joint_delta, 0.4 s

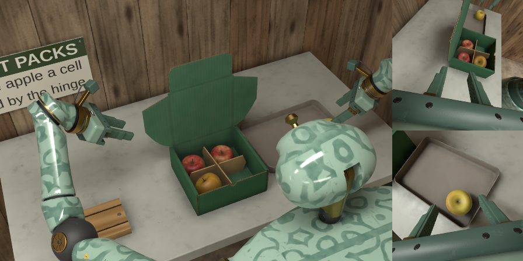R joints 124 74 -115 95 -83 62 -50, 583 -380 109, 40 41 -82, 72 -70 0, 80. L joints 89 37 -37 64 -117 119 -96, 643 232 232, 9 -77 -64, -99 -12 0, 40. Torso joints 205. Base. Camera -267 382 1070, 68 -26 -69, -39 -92 -4

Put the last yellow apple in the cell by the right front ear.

R456488499498510447511507 B500500500
